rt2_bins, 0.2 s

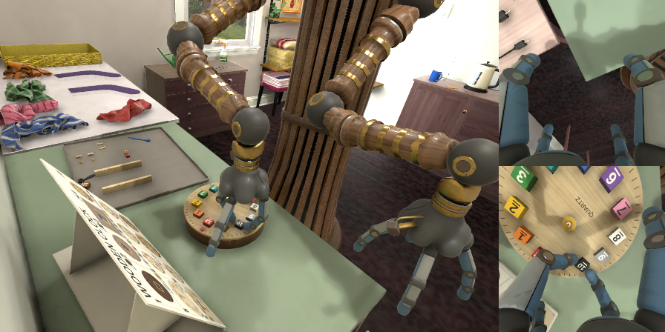R 686 32 62, 0 0 -100, -2 100 0, 28, tips 0 -23 179, 135 0 166, -1 24 179, -136 0 166. L 629 439 106, 0 0 -100, 0 -100 0, 195, tips 0 110 179, 110 0 179, 0 -110 179, -110 0 179. Base. Camera 1187 285 603, -76 -37 -54, -50 86 10

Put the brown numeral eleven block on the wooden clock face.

0 128 127 132 128 128 128 211 128 127 128 131 128 126 128 129 128 126 128 126 128 128 128 128 128 128 0 128 128 128 128 128 128 128 128 128 128 128 128 128 128 128
